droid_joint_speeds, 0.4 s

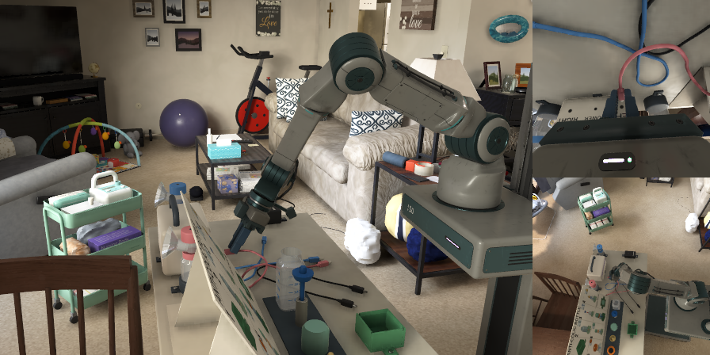R joints -15 59 -38 111 117 38 -115, 620 -114 49, 50 4 -86, -8 100 0, 12. Torso joints 578. Base. Camera 753 1007 599, -18 -93 -31, -98 18 1

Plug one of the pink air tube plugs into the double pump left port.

[0.03, 0.01, 0.02, -0.16, -0.13, -0.06, 0.16, 1.00, 0.000, 0.000, 0.000, 0.000]
